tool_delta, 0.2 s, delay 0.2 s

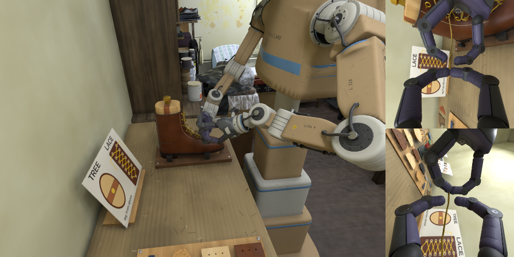R 11 438 680, -19 -6 -98, -20 -97 10, 15, tips 0 -16 130, 0 15 131. L 14 438 670, -76 52 39, 61 78 15, 0, tips 0 8 130, 0 -7 131. Base. Camera 642, -2 51 86, 100 5 0

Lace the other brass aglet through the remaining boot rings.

R499500501500500500495t500505500i500495500 L501500500t500490494i500516489 B500500500
